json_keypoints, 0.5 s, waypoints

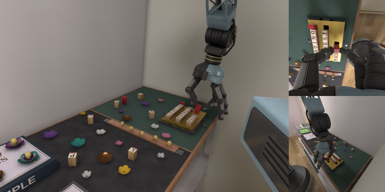R 631 193 87, 5 8 -100, -46 -88 -9, 13, tips 0 -20 175, 30 99 175, 0 16 177, -30 95 176. Base. Camera -102 374 394, 93 6 -37, 9 -99 6
{"arm": {"points": [624.9, 183.9, 206.5, 638.5, 208.0, 88.6, 623.2, 178.6, 85.5], "thumb": [0.0, -20.1, 174.9], "index": [30.3, 99.2, 174.9], "middle": [0.0, 16.5, 177.3], "ring": [-30.3, 95.0, 176.0]}, "base": [0.0, 0.0, 0.000]}

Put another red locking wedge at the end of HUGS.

{"arm": {"points": [626.4, 184.7, 188.4, 636.0, 203.3, 69.9, 626.7, 185.7, 68.0], "thumb": [0.0, -4.0, 168.1], "index": [30.3, 99.0, 175.1], "middle": [0.0, -10.4, 164.3], "ring": [-30.3, 94.6, 176.2]}, "base": [-0.1, 0.0, 0.000]}
